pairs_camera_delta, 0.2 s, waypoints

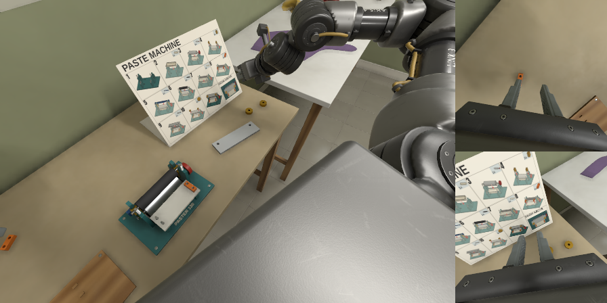R 54 -257 669, -39 -12 91, 85 -43 30, 24. L -565 189 475, 2 41 91, 100 5 -4, 39. Base. Camera 1393, 0 -58 -81

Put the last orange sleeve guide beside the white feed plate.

R: position x=+0 y=+0 z=+0 | L: position x=-26 y=+24 z=+21 rotation rx=-1.5 ry=-1.3 rz=-0.9 | base forward=+0 left=+0 turn_left=+0.0
